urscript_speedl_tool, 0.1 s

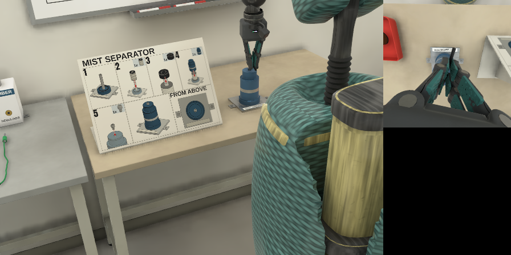R 175 522 1365, -1 100 5, -100 0 -9, 6. Base. Camera 700, -3 49 87, 100 6 0

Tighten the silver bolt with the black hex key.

speedl(in_tool([0.000, 0.000, 0.000, 0.00, 0.00, 0.00]), a=5)
rq_move(255)
set_base([0.000, 0.000, 0.00])
